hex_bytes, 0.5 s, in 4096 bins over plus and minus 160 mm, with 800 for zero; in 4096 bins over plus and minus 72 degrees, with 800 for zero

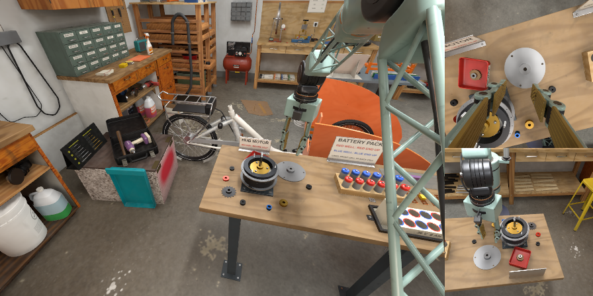R 323 563 748, -1 100 -2, 81 0 -59, 58. Base. Camera 732, 0 60 80, 100 0 0

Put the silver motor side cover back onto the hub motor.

9538D5C437F88013A8AB4800800800
